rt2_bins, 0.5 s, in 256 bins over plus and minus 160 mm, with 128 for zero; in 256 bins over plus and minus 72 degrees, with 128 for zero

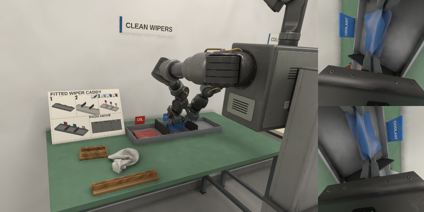R 699 -35 78, 57 10 -81, 81 3 58, 4. L 692 83 78, 58 -5 -81, -81 -4 -58, 4. Base. Camera -481 738 583, 86 -42 -28, -42 -91 6

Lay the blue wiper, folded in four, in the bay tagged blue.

0 98 127 97 128 142 128 255 99 127 96 127 142 128 255 128 128 128
